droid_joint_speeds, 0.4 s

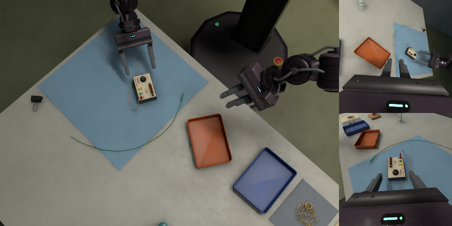R joints 42 62 -75 94 -17 6 -124, 550 -180 60, 50 62 -60, 78 -63 0, 76. L joints 29 41 -23 112 -72 -27 -71, 535 116 204, 47 -50 -73, -26 -87 42, 20. Torso joints 738. Camera 882 152 1060, -25 -16 -95, -57 82 1

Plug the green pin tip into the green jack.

[-0.01, -0.24, -0.04, -0.26, 0.03, 0.01, -0.07, 0.31, 0.00, 0.00, 0.00, 0.00, 0.00, 0.00, 0.00, 0.82, 0.000]
